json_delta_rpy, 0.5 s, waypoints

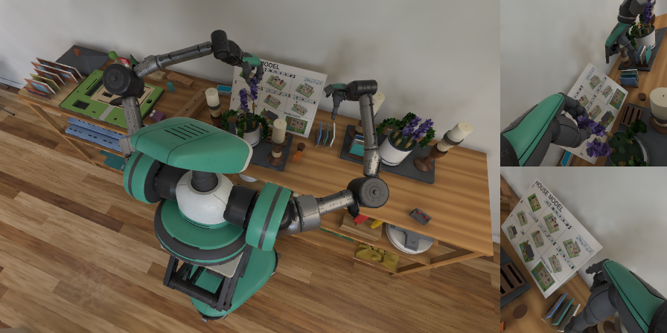R 613 -273 1031, -4 10 -99, 91 42 0, 72, tips 15 -12 123, 15 106 124, 6 43 75, -10 40 66, -21 39 60. L 521 28 1139, 1 -1 -100, -87 49 -1, 15, tips 16 -38 125, 22 -69 127, 3 -66 126, -10 -40 66, -22 -39 59. Base. Camera -168 -256 1815, 45 20 -87, 37 -93 -2

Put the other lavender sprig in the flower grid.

{"right": {"position": {"x": -0.2, "y": 0.2, "z": 0.3}, "rotation": {"roll": 0.0, "pitch": -0.1, "yaw": 0.0}, "thumb": {"thumb_x": -0.4, "thumb_y": 0.5, "thumb_z": -0.2}, "index": {"index_x": -0.1, "index_y": -0.1, "index_z": 0.0}, "middle": {"middle_x": 0.1, "middle_y": 0.1, "middle_z": 0.1}, "ring": {"ring_x": -0.1, "ring_y": 0.2, "ring_z": -0.8}, "little": {"little_x": -0.6, "little_y": 0.3, "little_z": -0.7}}, "left": {"position": {"x": -4.4, "y": 0.7, "z": -11.3}, "grip": 0.00, "thumb": {"thumb_x": -0.2, "thumb_y": -5.0, "thumb_z": -1.8}, "index": {"index_x": -0.3, "index_y": 2.3, "index_z": -0.2}, "middle": {"middle_x": 0.3, "middle_y": 2.3, "middle_z": -0.9}, "ring": {"ring_x": -0.1, "ring_y": -0.3, "ring_z": -0.4}, "little": {"little_x": 0.4, "little_y": -0.1, "little_z": 0.2}}}
